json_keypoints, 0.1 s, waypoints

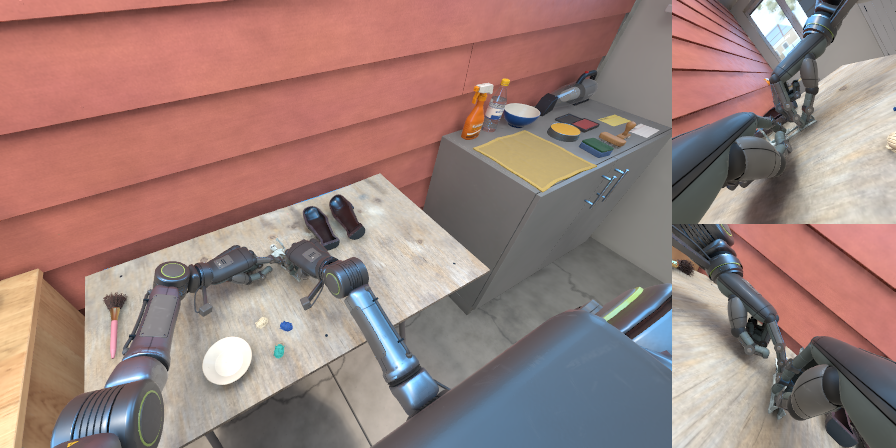R 651 -211 24, 40 5 -91, 89 21 40, 0, tips 18 50 147, 28 60 149, 7 60 148, -12 49 72, -25 48 65. L 700 -120 -3, 9 -45 -89, -17 87 -46, 0, tips 39 -93 113, 37 -132 144, 7 -48 76, -12 -45 69, -26 -45 65. Camera 122 -40 738, 62 -35 -70, -49 -87 0
{"right": {"points": [602.6, -216.7, 134.1, 641.9, -213.3, 20.4, 659.8, -209.1, 28.4], "thumb": [17.6, 49.9, 147.4], "index": [27.9, 60.4, 148.6], "middle": [6.9, 60.3, 147.8], "ring": [-11.6, 49.4, 72.1], "little": [-25.3, 48.0, 65.2]}, "left": {"points": [689.1, -66.5, 103.8, 698.5, -111.8, -7.4, 701.9, -129.2, 1.8], "thumb": [39.0, -92.9, 112.8], "index": [37.0, -132.1, 143.7], "middle": [6.5, -47.8, 75.9], "ring": [-11.7, -45.1, 69.4], "little": [-26.4, -44.5, 65.2]}}

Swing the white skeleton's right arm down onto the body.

{"right": {"points": [605.2, -217.1, 117.8, 641.5, -214.2, 3.0, 659.6, -210.0, 10.6], "thumb": [17.7, 53.5, 146.0], "index": [28.1, 60.2, 148.1], "middle": [7.1, 60.2, 149.0], "ring": [-11.7, 49.4, 72.1], "little": [-25.2, 48.4, 64.8]}, "left": {"points": [689.6, -67.8, 109.5, 698.6, -111.7, -2.3, 701.9, -129.2, 6.7], "thumb": [39.6, -92.4, 113.4], "index": [36.0, -124.7, 146.9], "middle": [6.4, -47.8, 76.5], "ring": [-11.8, -45.2, 69.3], "little": [-25.6, -45.2, 66.1]}}
